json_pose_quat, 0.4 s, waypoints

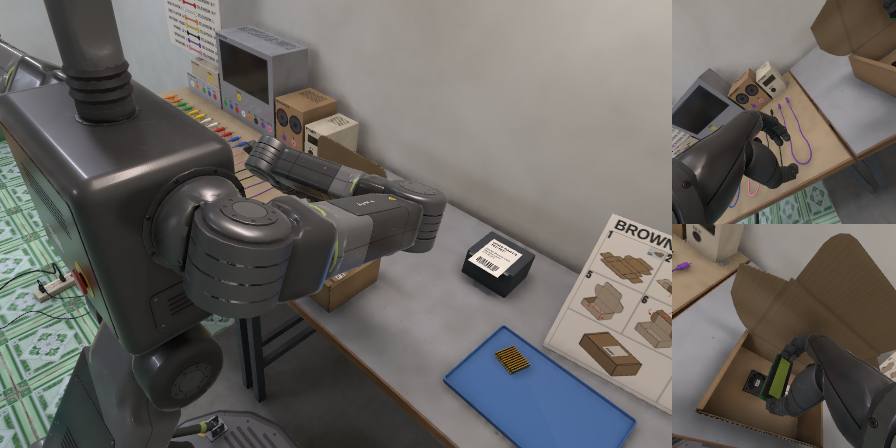R 386 97 932, 0 0 -100, 99 -10 0, 67, tips 15 6 125, 23 88 125, 6 88 125, -10 43 57, -22 41 51. L 286 409 927, 17 0 -98, -98 0 -17, 36, tips 16 -21 124, 23 -72 125, 6 -73 126, -10 -40 66, -21 -39 60. Base. Camera -157 -512 1555, 57 55 -61, 72 -69 6
{"right": {"position": [0.386, 0.097, 0.932], "rotation": [0.002, 0.743, 0.669, 0.000], "gripper": 0.067, "thumb": [0.015, 0.006, 0.125], "index": [0.023, 0.088, 0.125], "middle": [0.006, 0.088, 0.125], "ring": [-0.010, 0.043, 0.057], "little": [-0.022, 0.041, 0.051]}, "left": {"position": [0.286, 0.409, 0.927], "rotation": [0.063, -0.703, 0.706, -0.060], "gripper": 0.036, "thumb": [0.016, -0.021, 0.124], "index": [0.023, -0.072, 0.125], "middle": [0.006, -0.073, 0.126], "ring": [-0.010, -0.040, 0.066], "little": [-0.021, -0.039, 0.060]}, "base": [0.000, 0.000, 0.000]}

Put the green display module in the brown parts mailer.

{"right": {"position": [0.390, 0.144, 0.861], "rotation": [0.000, 0.711, 0.703, 0.002], "gripper": 0.052, "thumb": [0.016, 0.029, 0.122], "index": [0.023, 0.077, 0.125], "middle": [0.006, 0.077, 0.124], "ring": [-0.010, 0.042, 0.057], "little": [-0.021, 0.041, 0.052]}, "left": {"thumb": [0.015, -0.021, 0.124], "little": [-0.021, -0.039, 0.059]}}
